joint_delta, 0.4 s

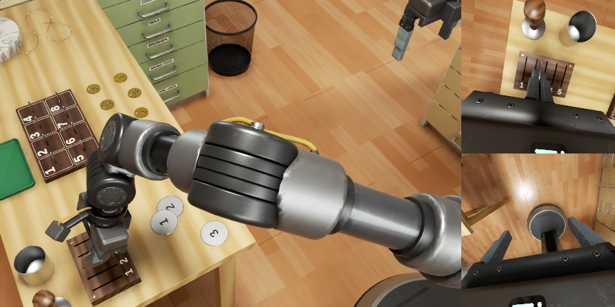R joints 140 -4 -113 90 -61 50 -173, 456 21 273, 0 0 -100, 0 -100 0, 110. L joints -42 131 -4 80 -49 19 18, 454 730 88, 0 34 -94, 100 0 0, 1. Torso joints 614. Camera 17 697 889, 51 -29 -81, -50 -87 0

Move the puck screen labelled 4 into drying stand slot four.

R500500500500500500500500 L398540545395520560506499
